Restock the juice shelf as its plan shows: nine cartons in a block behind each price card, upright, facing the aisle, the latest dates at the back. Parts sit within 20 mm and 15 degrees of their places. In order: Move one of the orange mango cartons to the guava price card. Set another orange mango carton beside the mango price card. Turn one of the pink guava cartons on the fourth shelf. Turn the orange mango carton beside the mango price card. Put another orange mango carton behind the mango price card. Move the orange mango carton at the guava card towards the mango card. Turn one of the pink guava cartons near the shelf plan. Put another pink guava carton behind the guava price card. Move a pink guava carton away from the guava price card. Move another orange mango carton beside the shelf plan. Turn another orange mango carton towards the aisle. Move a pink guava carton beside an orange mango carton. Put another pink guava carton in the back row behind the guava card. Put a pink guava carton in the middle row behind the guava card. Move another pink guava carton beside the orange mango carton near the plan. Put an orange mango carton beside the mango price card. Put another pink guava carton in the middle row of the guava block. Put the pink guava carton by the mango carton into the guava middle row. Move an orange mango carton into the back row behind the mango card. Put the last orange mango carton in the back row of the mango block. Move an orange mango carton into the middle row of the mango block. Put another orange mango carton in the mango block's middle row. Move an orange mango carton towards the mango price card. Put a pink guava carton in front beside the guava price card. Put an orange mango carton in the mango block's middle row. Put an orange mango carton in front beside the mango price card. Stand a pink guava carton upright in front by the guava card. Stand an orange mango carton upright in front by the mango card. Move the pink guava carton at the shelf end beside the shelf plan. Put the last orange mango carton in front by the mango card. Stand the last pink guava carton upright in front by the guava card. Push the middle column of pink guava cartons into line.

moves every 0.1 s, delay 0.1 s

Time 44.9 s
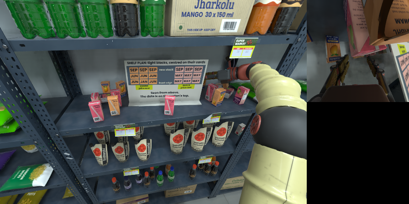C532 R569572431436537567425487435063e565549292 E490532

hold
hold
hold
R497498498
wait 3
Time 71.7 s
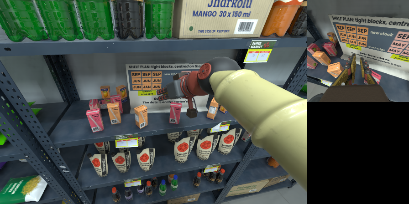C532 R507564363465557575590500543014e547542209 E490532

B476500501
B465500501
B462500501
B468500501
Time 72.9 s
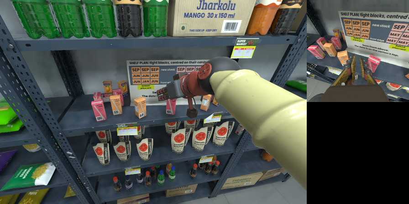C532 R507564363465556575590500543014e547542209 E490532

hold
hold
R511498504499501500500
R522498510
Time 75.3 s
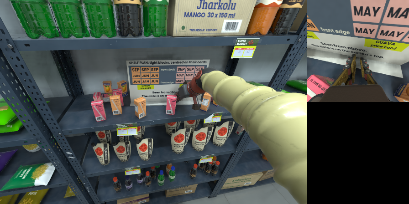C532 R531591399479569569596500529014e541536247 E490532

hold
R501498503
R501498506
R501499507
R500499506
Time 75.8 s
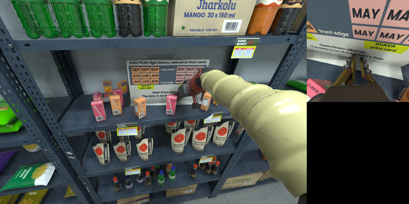C532 R531591401479570569596500529014e541536248 E490532

R500499506
R501498507
R501498507
R501498507
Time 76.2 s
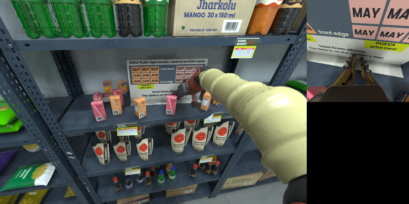C532 R531591404479570569596500529014e541536252 E490532

R500499506
R500499506
R501498507
R501498507
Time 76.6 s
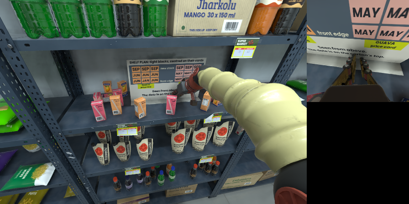C532 R530591407479570569596500529014e542536255 E490532

R501499507
R500499506
R500499506
R500498505
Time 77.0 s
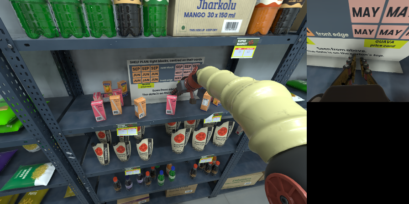C532 R530591411479570569596500529014e542537258 E490532

hold
hold
R501499495
R501499492
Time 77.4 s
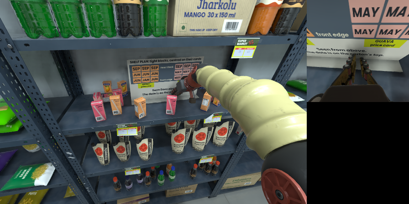C532 R530591412479569569596500529014e542537259 E490532

R501498493
hold
hold
hold
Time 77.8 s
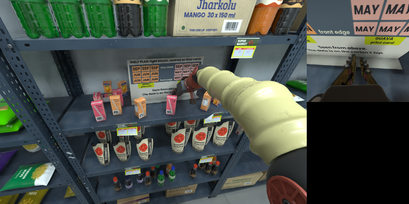C532 R530591410479569569596500529014e542537257 E490532

hold
hold
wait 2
R502493494
R503488489
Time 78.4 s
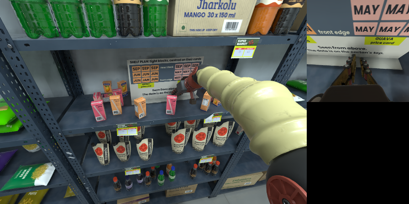C532 R530591410479569569596500529014e542537257 E490532

R505484486501499500500
R506484486501497501540
R506485489501493501540
R506487490502489502540
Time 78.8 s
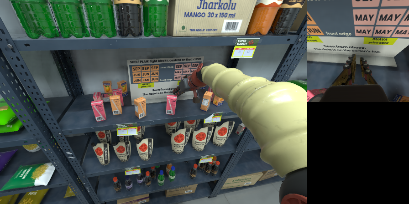C532 R532585405477569569595500531014e542536252 E490532

R504488489504486503540
R504488485505484503540
R504488483505482503538
R505487484505482504500
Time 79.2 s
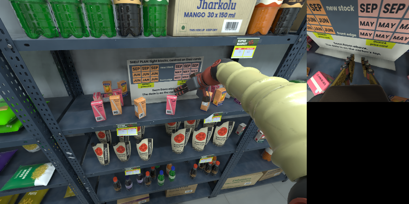C532 R534581400462564566587501549027e542536250 E490532

R506487485505482505500
R507487485504481505500
R507487484503481504500
R507489484503482504500
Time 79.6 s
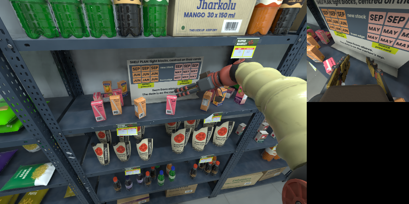C532 R536575393440556557570501571058e544537255 E490532

R504491482503482504500
R501493479503481504500
R496497478502481504500
R494500479501483504500
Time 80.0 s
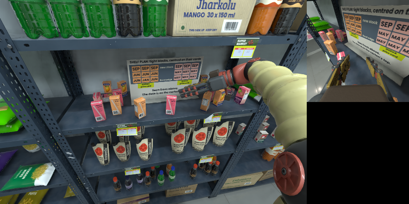C532 R538572386424550541548501588058e548538261 E490532

R493502482501486503500
R493502486501490502500
R495501492500494502500
hold
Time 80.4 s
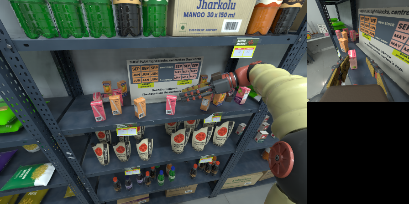C532 R535572378415546526529500596058e550539265 E490532

R500500499
hold
hold
hold
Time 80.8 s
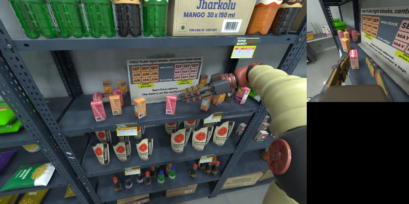C532 R535573378414545524527501596058e550539266 E490532

hold
hold
R499499499
R498499499
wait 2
R500498498
R499499497
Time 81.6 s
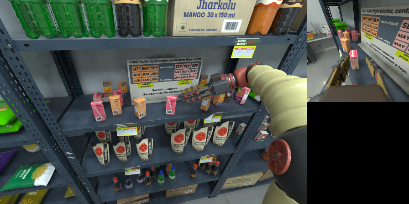C532 R534573378414545524527501596058e550539266 E490532

R494502494501496500500
R487506492501493501500
R482509495501493501500
R479509498501495501500
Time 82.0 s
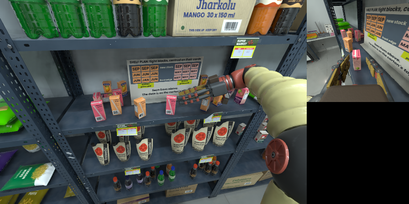C532 R531575376412544518521500598058e550539267 E490532

R481508500
R486505500500499500500
R493501499
hold
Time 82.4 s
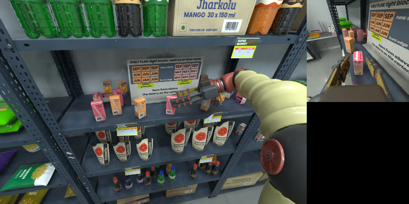C532 R524579376411544515517500599058e549539268 E490532

R500499499
R500499499500500500460
R500499499500500500460
R500498499500500500460
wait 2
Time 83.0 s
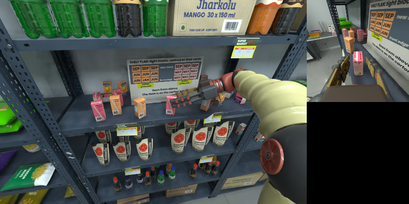C532 R524579376411544515517500599055e549539268 E490532

R500499498500500500460
R500499498500500500460
R500498499500500500464
R500498499
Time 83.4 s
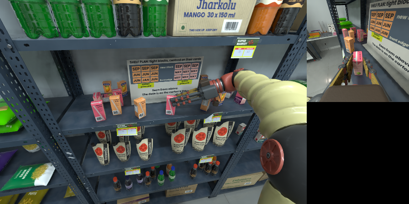C532 R524579376411544515517500599033e549539268 E490532

hold
R500497498
R500490498
R500483499500501500500
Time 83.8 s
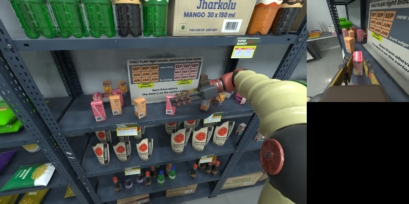C532 R524578376411544515517500599032e549539268 E490532

R499482499500504499500
R499486499500506499500
R499491498
hold
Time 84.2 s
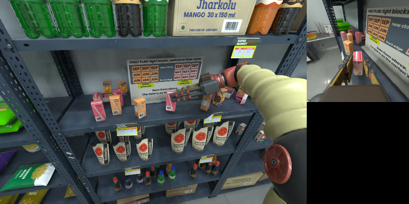C532 R523572376413545520523500597032e548538265 E490532

hold
hold
hold
hold
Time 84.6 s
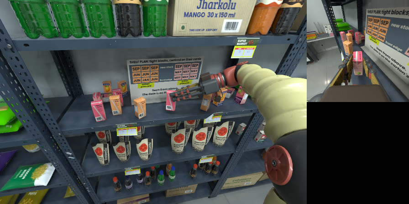C532 R523572377413545520523500597032e548538264 E490532

hold
R500497499499505500500
R499497500498510499500
R499495499498514497500
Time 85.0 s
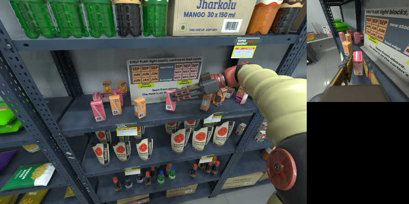C532 R523572377414545524528501596032e547538262 E490532

R499495499498516497500
R499495499498518497500
R499495500498518497500
R500494500498518497500
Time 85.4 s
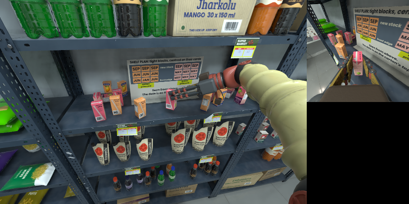C532 R523571377424550543550503586032e542537250 E490532

R501495500497518497500
R501495500497519497500
R500495500498519497500
R501495499498518497500
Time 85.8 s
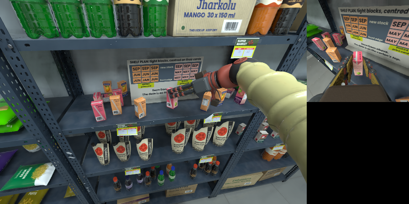C532 R523569378441555559572503569032e539537237 E490532

R502496498498518498500
R502496499498518498500
R503497499499518498500
R503497499499519498500
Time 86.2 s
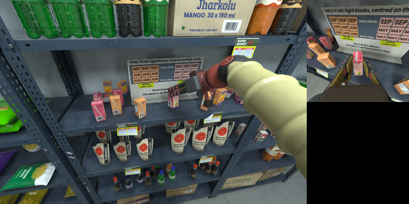C532 R523568379461558571588502547032e539538227 E490532

R504497498499518499500
R504497498500517499500
R504498499500516499500
R504498499500516499500
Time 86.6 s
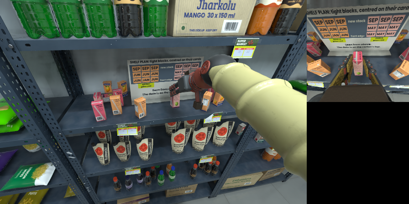C532 R524568378483559579598500521032e542539221 E490532

R504498499501516499500
R504499498501515500500
R504500498501516500500
R504500498502517499500
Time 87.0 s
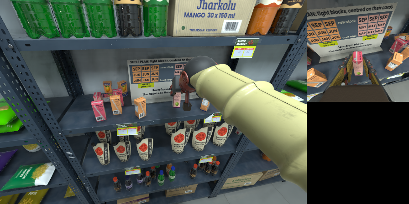C532 R526568378502559581600499498032e547539221 E490532

R504501499502518499500
R503501499502518499500
R503502498503518498500
R503503498503518498500
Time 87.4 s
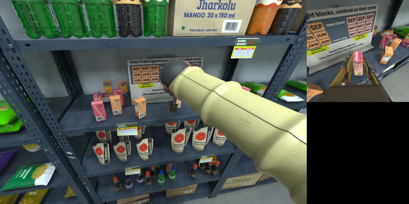C532 R526569378525556579596498471032e550538226 E490532

R502503498504518498500
R502503497504518498500
R502504497504518498500
R502504497504518498500
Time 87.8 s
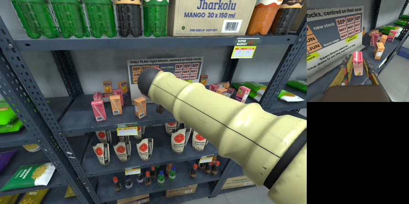C532 R527570377547550573585497447032e548537236 E490532

R501505497503517498500
R501505497502513499500
R501503497502510499500
R502501497
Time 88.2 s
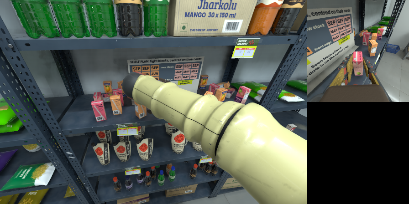C532 R527573376563546562571499429032e543537245 E490532

hold
hold
hold
hold
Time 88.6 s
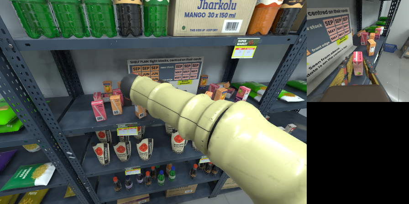C532 R527573376565545561569499427032e541537248 E490532

hold
hold
R503498499
R504498499
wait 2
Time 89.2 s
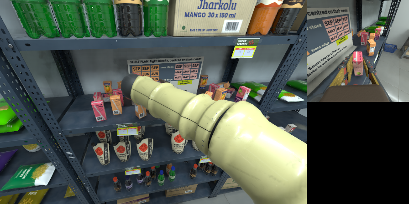C532 R527573376565545561569499427032e541537247 E490532

hold
R501502500502503499500
R502507500503505499500
R502511500502504499500
R502511499500502500516
